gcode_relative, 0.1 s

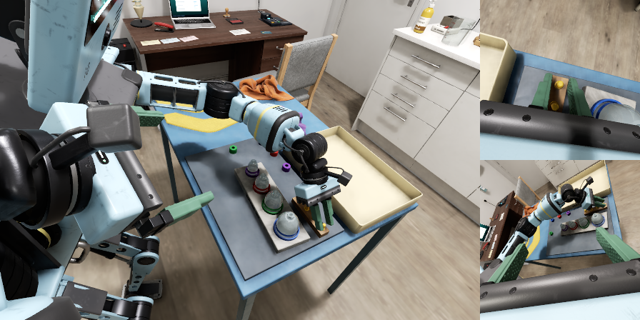R 317 -167 420, 58 64 -50, 49 -77 -41, 110. L 659 -54 55, 23 -57 -79, -92 -38 0, 26. Base. Camera 356 -393 638, 12 70 -70, 99 -11 7

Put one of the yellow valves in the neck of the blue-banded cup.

T2 G91 G1 X0.0 Y0.0 Z-0.8
